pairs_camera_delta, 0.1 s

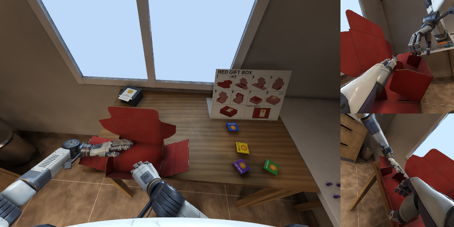R -116 269 569, -16 49 86, -65 -70 28, 51, tips 15 13 125, 21 80 126, 4 80 126, -13 80 122, -28 82 110. L -250 230 695, 66 64 39, -74 64 21, 29, tips 56 -104 74, 27 -143 97, 4 -154 102, -17 -145 98, -40 -123 85. Base. Head 0 50. Camera 709, 0 -65 -76

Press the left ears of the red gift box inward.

R: position x=+0 y=+11 z=+34 rotation rx=-0.1 ry=+0.2 rz=+0.1 grip=-1 thumb thumb_x=+0 thumb_y=+0 thumb_z=+0 index index_x=+0 index_y=-1 index_z=+0 middle middle_x=+0 middle_y=+0 middle_z=+0 ring ring_x=+0 ring_y=+0 ring_z=+0 little little_x=+0 little_y=+0 little_z=+0 | L: position x=+0 y=+5 z=+5 rotation rx=-2.7 ry=+0.0 rz=+0.1 grip=-1 thumb thumb_x=+0 thumb_y=+0 thumb_z=+0 index index_x=+0 index_y=+0 index_z=-1 middle middle_x=+0 middle_y=+1 middle_z=+0 ring ring_x=+0 ring_y=+0 ring_z=+0 little little_x=-3 little_y=+3 little_z=+3 | base forward=+0 left=+0 turn_left=+0.0
